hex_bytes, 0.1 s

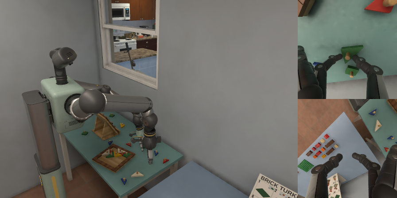R 9 747 908, 0 100 -1, -11 1 99, 24, tips 0 -21 145, 23 103 129, 0 20 147, -23 103 129. L -36 1058 1466, 20 98 -4, -19 8 98, 24, tips 0 22 145, 23 -102 129, 0 -20 147, -23 -98 133. Base. Camera 1091, 0 41 91, 100 -1 0

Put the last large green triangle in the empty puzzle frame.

800800800800800800CEC800800800800800800800800800800800800800800800800800800DA08007C9802800800800800831801800800800800800800
